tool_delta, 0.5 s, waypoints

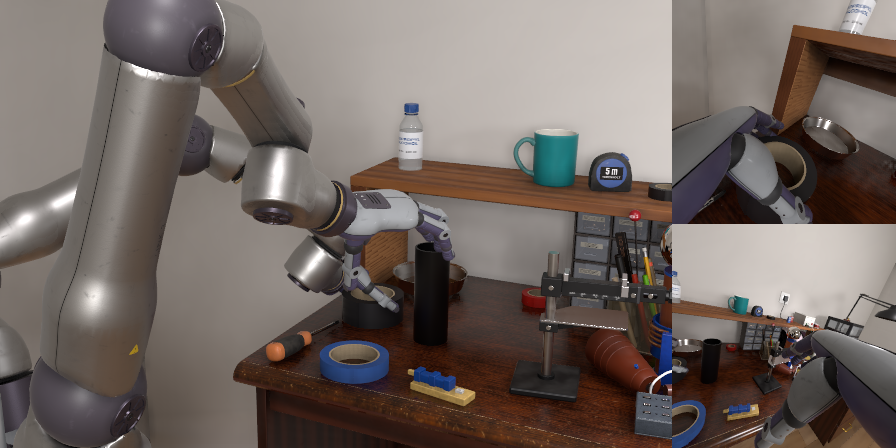R 73 360 1108, 19 85 49, 88 -37 29, 106, tips 16 -12 136, 28 115 137, 5 116 138, -18 116 134. L 74 569 1554, 69 63 35, 40 7 -91, 106, tips 16 10 135, 30 -125 133, 6 -116 139, -18 -115 135. Camera 617, 0 27 96, 100 0 0

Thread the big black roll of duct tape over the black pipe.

L500500500500500500493t487479502i500500500m500516501r502516503
